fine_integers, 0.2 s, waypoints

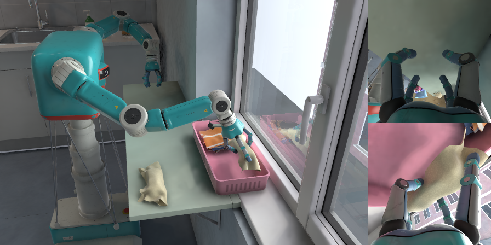R 655 -475 104, 44 1 -90, 90 4 44, 38, tips 0 -24 123, 85 0 117, 0 27 124, -84 0 118. L 371 246 89, -1 -35 -94, 85 49 -19, 69, tips 0 41 123, 42 0 123, 0 -41 123, -41 0 123. Base. Camera 305 -1492 768, 12 88 -47, 99 -14 -1
65484,-47498,10352,19333,20124,4596,3823,0,-2430,12346,8509,0,11746,0,2733,12381,-8375,0,11837,37093,24563,8870,14266,25690,-4672,6928,0,4128,12285,4160,0,12285,0,-4141,12283,-4138,0,12312,0,0,0

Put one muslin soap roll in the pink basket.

66034,-47081,8369,19331,20125,4599,2410,0,-448,11392,8494,0,11792,0,-125,11015,-8459,0,11809,37085,24568,8871,14452,25595,-4659,6958,0,4147,12286,4193,0,12288,0,-4158,12268,-4172,0,12315,-97,0,0
